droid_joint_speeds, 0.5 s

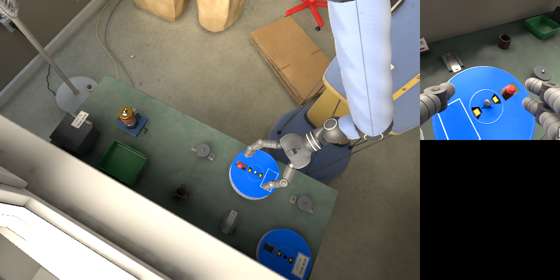R joints 131 0 -131 137 -79 -22 -33, 661 -103 909, 70 -30 -65, -33 -94 9, 100, tips 0 -62 176, 15 60 178, -15 60 178. Torso joints 542. Base. Camera 958 -81 1742, -28 -24 -93, -71 70 4

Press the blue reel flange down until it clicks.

[0.00, -0.18, -0.20, -0.03, 0.20, -0.07, 0.07, 0.34, 0.000, 0.000, 0.000, 0.000, 0.000, 0.000, 0.000, 0.000, 0.000, 0.001, 0.000, 0.000, 0.000]
